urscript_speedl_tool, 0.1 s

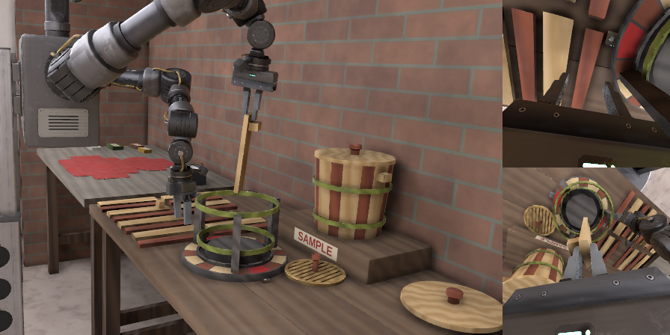R 2 117 1291, -8 99 11, -95 -11 28, 16. L -185 453 1432, 5 100 3, 52 0 -85, 62. Base. Camera 1311, 1 20 98, 100 -6 0

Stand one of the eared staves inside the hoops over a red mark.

speedl(in_tool([0.097, -0.127, -0.009, 0.12, 0.07, 1.40]), a=5) # right
rq_move(255) # right
speedl(in_tool([0.000, 0.002, 0.005, 0.00, 0.00, 0.00]), a=5) # left
rq_move(112) # left
set_base([0.000, 0.000, 0.00])
